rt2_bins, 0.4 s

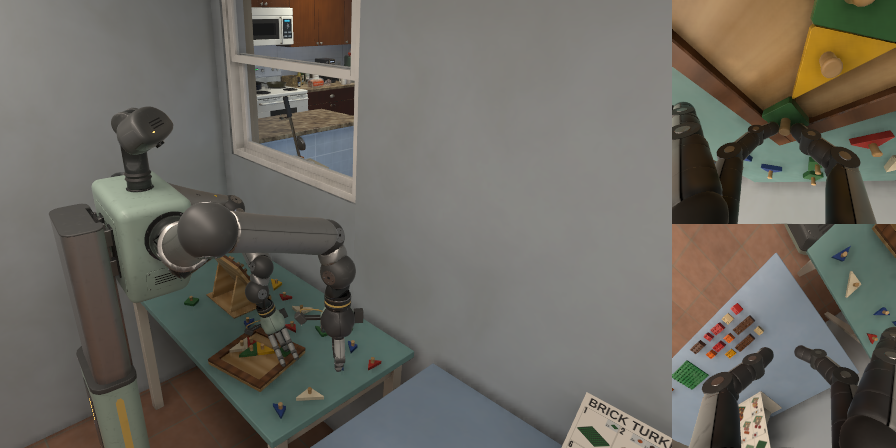R 299 -542 344, 0 -1 -100, 50 87 -1, 24, tips 0 -21 145, 23 103 129, 0 20 147, -23 103 129. L 416 -90 44, 31 -17 -94, 35 93 -6, 13, tips 0 17 145, 23 -98 134, 0 -13 147, -23 -94 136. Base. Camera -247 -1268 1091, 54 73 -41, 80 -59 1

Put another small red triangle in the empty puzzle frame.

0 128 128 128 128 128 128 206 128 128 128 128 128 128 128 128 128 128 128 128 131 133 143 130 130 126 205 128 132 128 128 126 126 128 123 128 128 124 125 128 128 128
